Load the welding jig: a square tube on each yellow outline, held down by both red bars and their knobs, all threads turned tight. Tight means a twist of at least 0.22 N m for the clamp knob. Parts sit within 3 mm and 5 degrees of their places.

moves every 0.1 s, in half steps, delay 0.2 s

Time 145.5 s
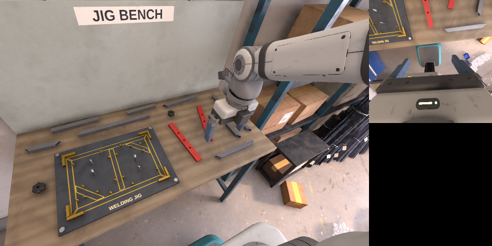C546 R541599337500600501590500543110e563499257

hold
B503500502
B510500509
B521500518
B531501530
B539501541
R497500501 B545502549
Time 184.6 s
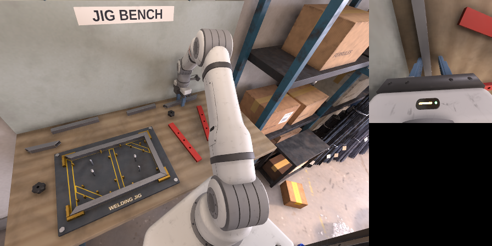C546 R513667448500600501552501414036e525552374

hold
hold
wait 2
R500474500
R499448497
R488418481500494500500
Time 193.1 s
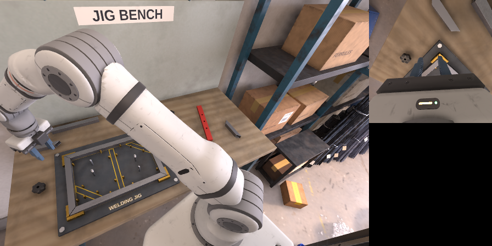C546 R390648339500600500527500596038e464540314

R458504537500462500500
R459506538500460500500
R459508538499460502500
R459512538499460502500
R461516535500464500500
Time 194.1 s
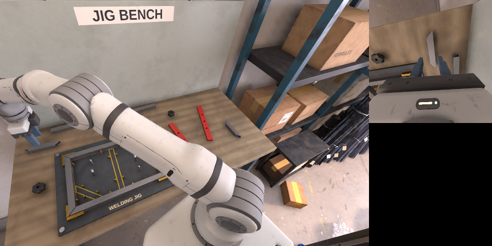C546 R370652357500600500464500593038e453566323

hold
hold
hold
R500514500
R500528500500498500500
R501540498
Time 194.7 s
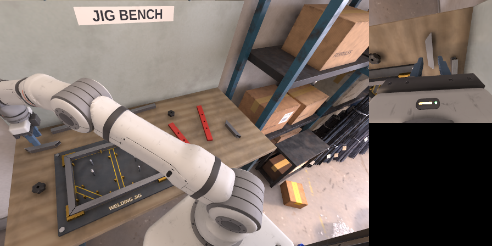C546 R369654358500600500460500592038e452569324

R500542500
R501534498
R500526500
hold
hold
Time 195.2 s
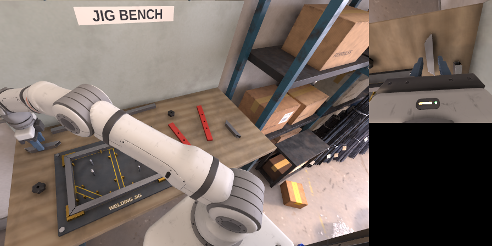C546 R369663358500600500460500591038e450574324

hold
hold
R500500500500500500462
hold
hold
hold
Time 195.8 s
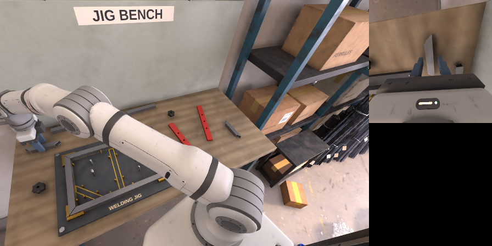C546 R369665358500600500460500591035e450575324

hold
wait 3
R501476498
R504450498
R519420486500506500500
R537412471500514500500
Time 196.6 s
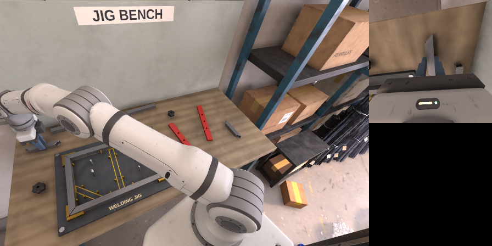C546 R369665358500600500460500591020e450574324

R563426452500522500500
R583454439500528500500
R596480430500532500500
R596492426500532500500
R599498425499532497500
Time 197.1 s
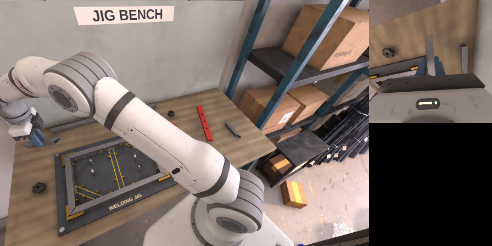C546 R380647350499600500472499596020e459549319

R598498427499534497500
R598498427498534499500
R598498427498532499500
R598500427498532499500
R595500428498532499500
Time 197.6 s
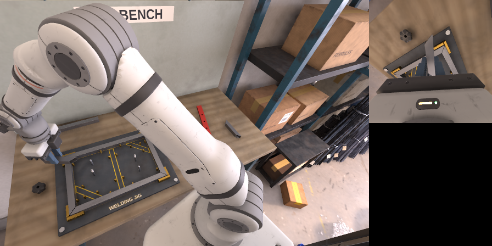C546 R404646332499600501501499600020e473528309

R588508435499530497500
R576516444501526498500
R552526462500518500500
R527528479500510500500
R511526493
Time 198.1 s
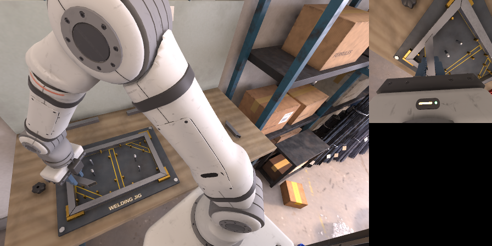C546 R427648315500600500527500596020e484517301

R501522498
R500516500
R500512500
R500508500
R500506500
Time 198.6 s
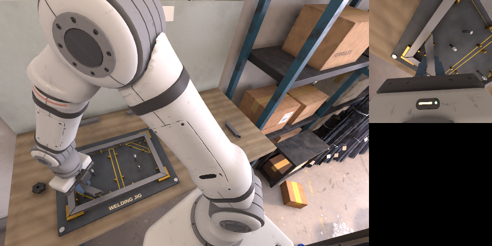C546 R431654312500600500531500595020e482519300

hold
hold
hold
R500504500
R500510500
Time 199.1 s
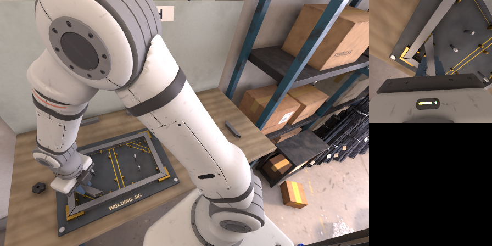C546 R431656312500600500531500595020e480519301

R499512497
R499510497
R499508497
R499508497
R498512499
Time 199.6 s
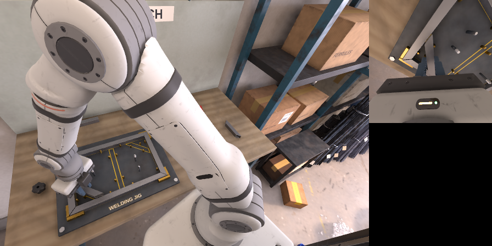C546 R430658312500600500531500595020e479521301

R500516500
R500518500
R502516501
hold
R500502500
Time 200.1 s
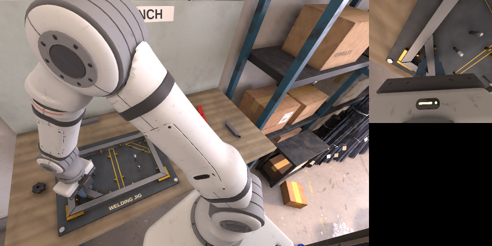C546 R430662312500600500531500595020e476523301

hold
hold
R500502500500500500510
hold
hold
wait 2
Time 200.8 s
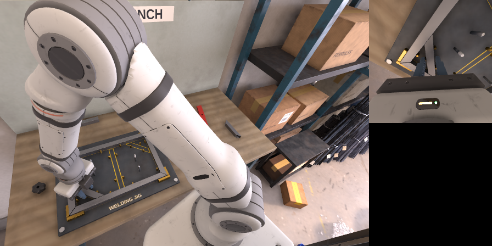C546 R430662312500600500531500595029e476523302

hold
R501480498
R506456502
R532434518500504500500
R560434536500508500508
R584450551500512500500
R594474557500514500500
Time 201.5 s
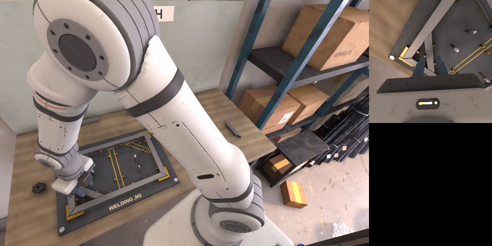C546 R432655313500600500532500595030e482518301

R601490561498516499500
R603498562499516497500
R604498561501516498500
R602500560501514498500
R604500561500514500500
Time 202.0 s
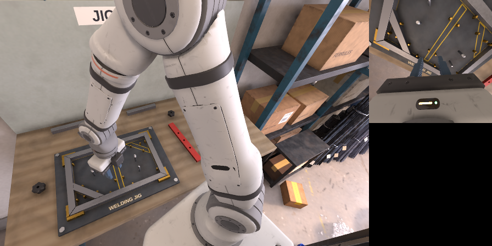C546 R455648327500600499543501590038e499510307

R603500562500514500500
R603500562501516498500
R603500562501516498500
R603500562501514498500
R603500562501514498500
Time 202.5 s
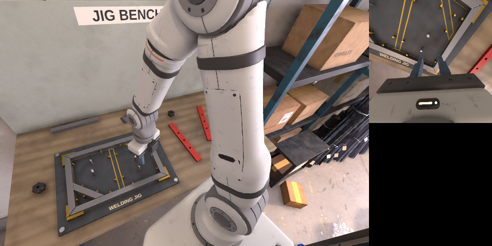C546 R481648342499600499554501584038e512506314

R603500562501514498500
R601500564503516499500
R603500565503516499500
R604500563501514498500
R604500563501514498500
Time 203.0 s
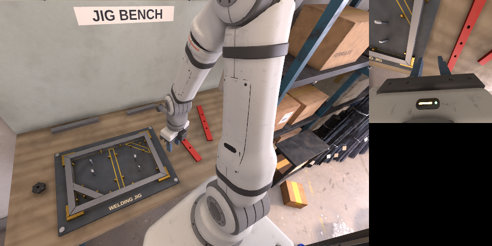C546 R504648356500600500563501577038e524506321

R601500564501514498500
R603500565501516498500
R604500563499516497500
R603502565501514498500
R603502565501514498500
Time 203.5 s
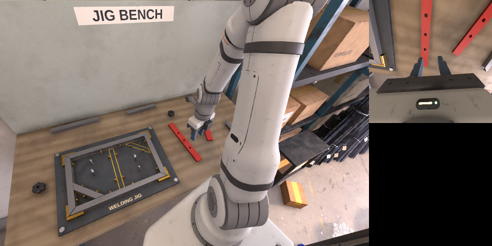C546 R532648373499600500574500567038e537508329

R603502565501514498500
R603500565501516498500
R603502565501516498500
R603508562501516498500
R596518558500512500500
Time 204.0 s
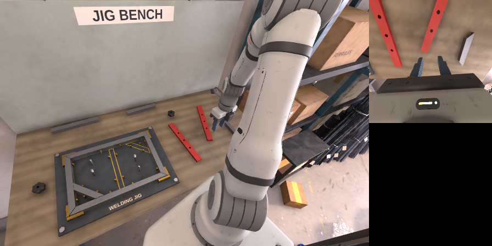C546 R556648387500600501581500559038e549512337

R583524552500512500500
R559528537
R534528521501506498500
R514520509501502498500
R505508503
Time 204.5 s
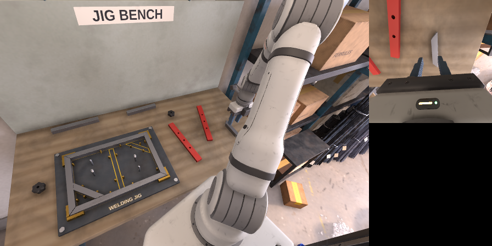C546 R580652402500600500588500548038e561521347

hold
hold
hold
R500512500
R503526499
R503540499
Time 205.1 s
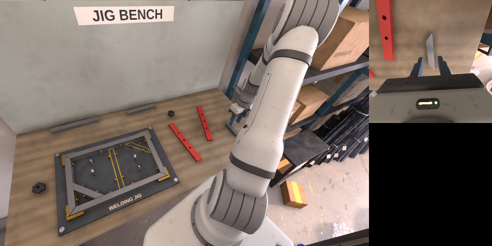C546 R582655403500600501588499547038e563523349

R502544501
R500536500
R500524500
R500512500
hold
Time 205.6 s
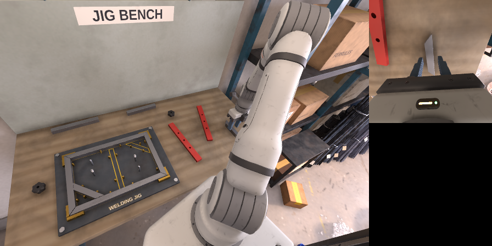C546 R582664403500600501588499547038e565528354

hold
hold
R501498498500498500462
hold
R500500500500500500500
hold
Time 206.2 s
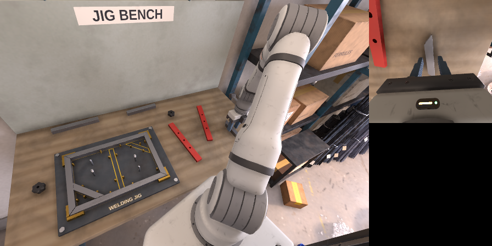C546 R583665403500600501588499548038e565529355

hold
R500500500
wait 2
R500476500
R498452499500502500500
R483422494500510500500
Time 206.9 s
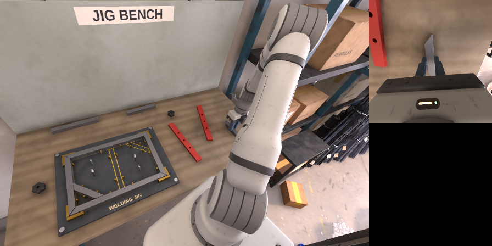C546 R583665403500600501588499548020e565529355

R464414486500520500500
R446426485500532500500
R436454478500538500500
R431478478499540502500
R431492478499540502500
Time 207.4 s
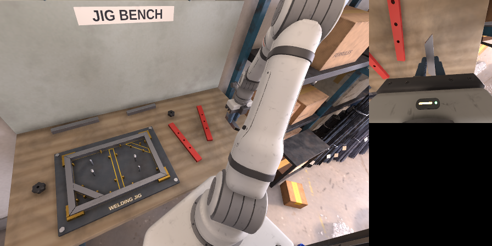C546 R575648401501600501595499533020e558518344

R431498478500542500500
R430500477500542500500
R430498477500540500500
R431498478499540502500
R432500476499542502500
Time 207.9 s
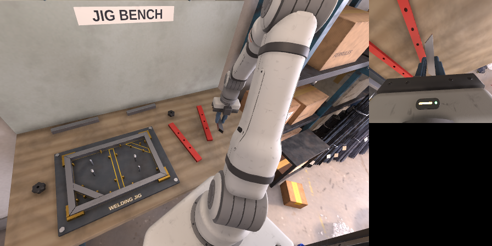C546 R557646395501600501600499498020e549514339

R431500475500542500500
R430498477500540500500
R430498477500540500500
R431500478499542502500
R432500476499542502500
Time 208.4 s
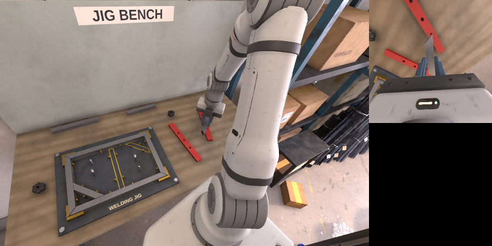C546 R541646390501600501594500466020e541511336

R431498478502542501500
R431498478502540501500
R431498478500540500500
R431500478499540502500
R431500478500542500500
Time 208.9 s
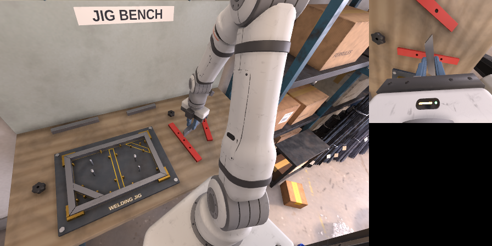C546 R522646383500600501574500433020e532510333

R431500475500542500500
R431498475500542500500
R431498478499542502500
R431498478501540503500
R431500478502540501500
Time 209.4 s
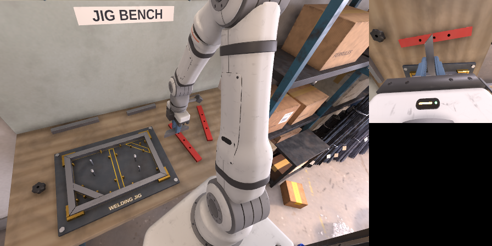C546 R506646378500600501549500413020e524510330

R431500478500542500500
R431498478500542500500
R431498478499542502500
R431500478499540502500
R431500478500540500500
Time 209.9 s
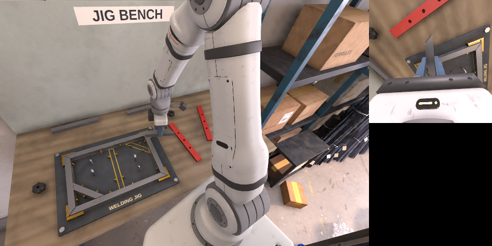C546 R489646373500600501515501401020e516510328

R431502478500540500500
R436508478500538500500
R446518480500534500500
R461524487502524501500
R477526492501514503500
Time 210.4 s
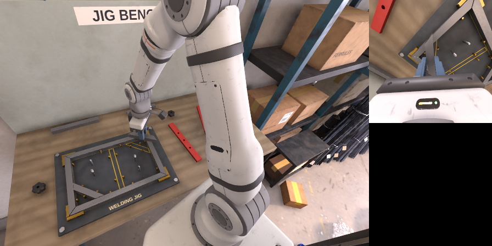C546 R471647366500600500478500402020e507513326

R490524496499506502500
R498522499
R500516500
R500512500
R501508498
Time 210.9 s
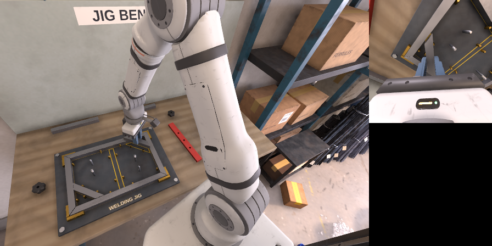C546 R466654365499600500469500405020e501516328

R500506500
hold
hold
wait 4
R500506500
R502512501
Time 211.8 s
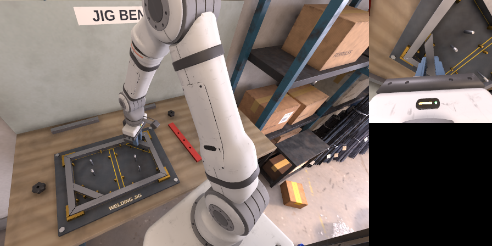C546 R466655365499600500469500405020e500518330

R501514503
R501510503
R501508503
R502508501
R502512501
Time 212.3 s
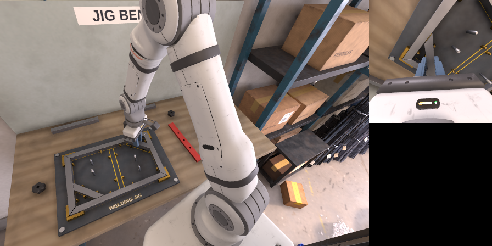C546 R466658365499600500469500405020e499519331

R500516500
R500516500
R500514500
R500508500
hold
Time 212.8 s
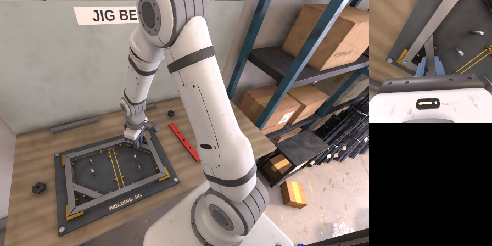C546 R466661366500600500469500405020e497521333

hold
R500502500500500500510
hold
hold
hold
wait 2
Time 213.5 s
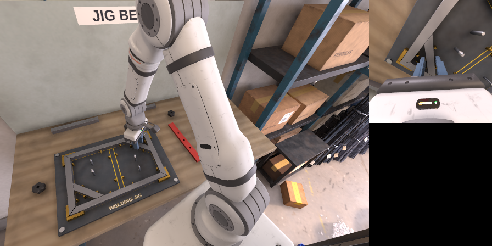C546 R466662366499600500469500405027e496522334

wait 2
R499480502
R493456503500498500500
R470436507502490501500
R442434513500482500540
R413450521500472500540
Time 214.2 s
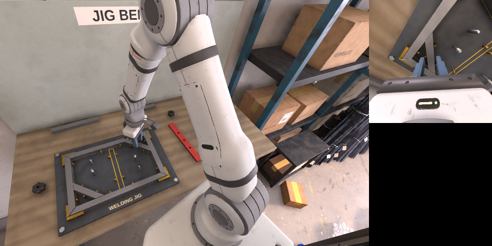C546 R466658366499600500469500405030e498519332

R396470526500466500540
R389490527500464500540
R387498526500464500540
R387500526500464500540
R387500526500464500540
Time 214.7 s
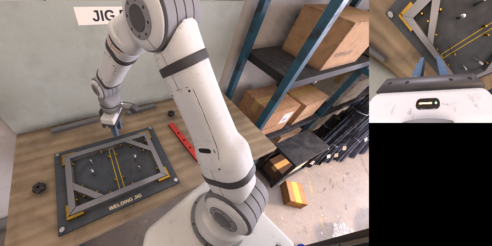C546 R445648371499600501493500400030e493521329

R387500526500464500540
R389502527500464500540
R389504527501464503533
R390508528501464503500
R397516525501466503500
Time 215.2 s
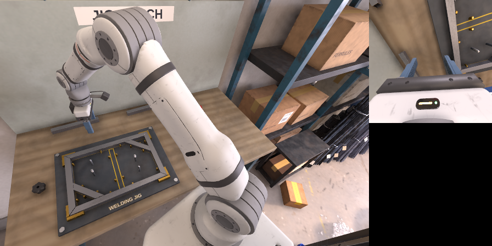C546 R417648377500600500524500403071e478535333

R411524522500470500500
R437530514500480500500
R461528509502488501500
R485518505
hold
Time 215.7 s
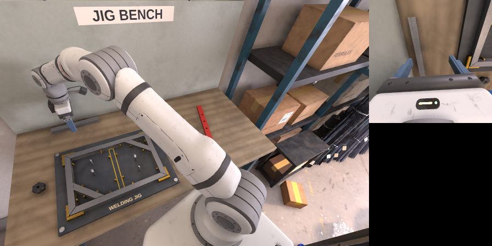C546 R393652382500600500549500413095e464555336

hold
R500498500
hold
R498506503500502500490
R495520508499504502500
R493536512499504502500
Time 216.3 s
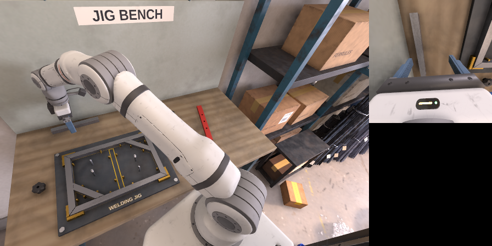C546 R391655383500600501550501414095e463558337

R493550507500504500500
R496550502
R498540499
R500522500
hold
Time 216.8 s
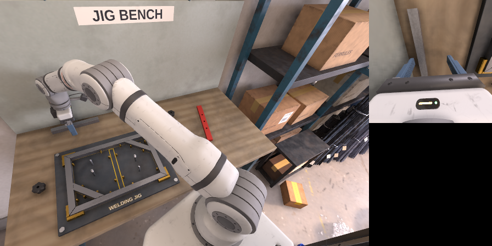C546 R390664385500600500548501412085e461566339

hold
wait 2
R502500501500500500460
R503500499500500500460
R501500498500500500460
R500498500500500500460
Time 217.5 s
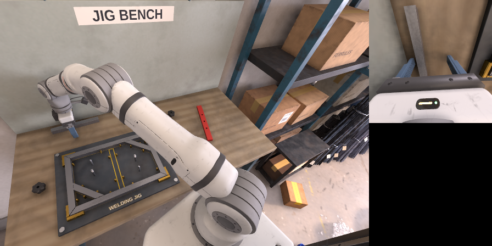C546 R390666385499600501548501412085e460567339

R500498500500500500460
R500500500500500500460
R501500498500500500460
R501500498500500500460
R501500498500500500462
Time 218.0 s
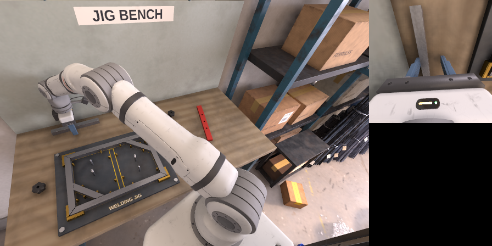C546 R390666385499600501548501412047e460567339

hold
hold
R500500500
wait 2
R500476500
R501450498500498500500
